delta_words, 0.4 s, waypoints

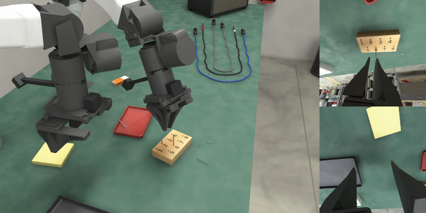R -204 408 476, 1 100 -4, 26 3 96, 75. L 17 443 560, 31 91 -29, 78 -6 63, 13. Camera 523, 0 57 82, 100 -1 0

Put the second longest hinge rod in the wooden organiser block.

R right 0 L right 36 up 12 near 4 tipaway 8 cw 26 tipleft 2
